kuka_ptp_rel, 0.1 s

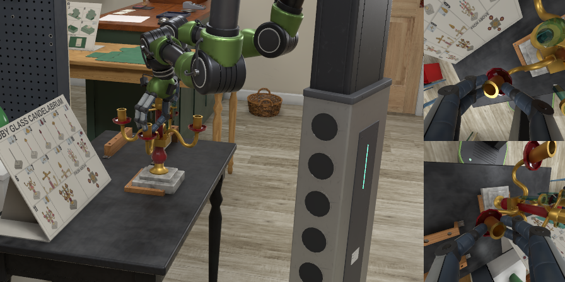R joints -4 12 83 -12 -91 -108, 523 -153 963, -17 44 -88, -32 82 47, 22, tips 0 -20 146, 12 19 147, -12 19 147. L joints -28 0 97 15 -91 107, 432 64 963, 11 38 -92, -18 -90 -40, 22, tips 0 20 145, 12 -19 147, -12 -19 147. Torso joints 822. Base. Camera -648 1371 1491, 52 -79 -32, -83 -56 3

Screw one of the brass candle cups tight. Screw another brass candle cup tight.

R: PTP_REL {A1 0.02, A2 0.01, A3 -0.08, A4 0.00, A5 0.07, A6 -0.01}
R: GRIP(8.0)
R: SET_thumb({thumb_x 0.0, thumb_y 4.8, thumb_z -1.6})
R: SET_index({index_x 0.0, index_y -4.2, index_z -0.7})
R: SET_middle({middle_x 0.0, middle_y -4.0, middle_z -0.7})
L: GRIP(8.4)
L: SET_thumb({thumb_x 0.0, thumb_y -4.4, thumb_z -1.2})
L: SET_index({index_x 0.0, index_y 3.6, index_z -1.1})
L: SET_middle({middle_x 0.0, middle_y 3.8, middle_z -1.1})
